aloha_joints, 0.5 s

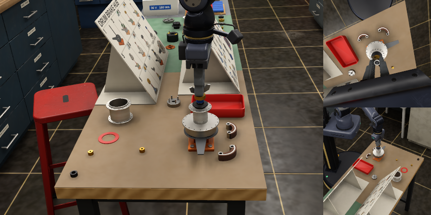R joints 36 33 84 1 63 167, 437 -268 152, 2 1 -100, 40 92 1, 16. Torso joints 518. Camera 682 545 573, -16 -86 -48, -97 22 -7
[0.627, 0.579, 1.462, 0.017, 1.091, 2.916, 0.14, 0.518]

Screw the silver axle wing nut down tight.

[0.627, 0.581, 1.456, 0.019, 1.100, 2.925, 0.49, 0.518]
